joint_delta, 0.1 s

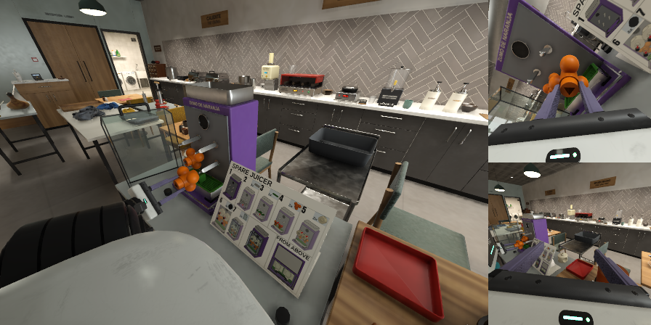R joints -1 47 60 129 -55 82 -11, 334 -289 503, 58 81 -11, 79 -59 -15, 128. L joints -9 6 95 99 85 -71 -121, 218 692 180, 90 41 -14, 17 -63 -76, 47. Torso joints 397. Base. Head 55 31. Camera 122 74 629, 49 70 -52, 82 -58 0

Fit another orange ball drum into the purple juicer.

R500500500500500501499500 L503500499499502501498487 B500500500 E499500
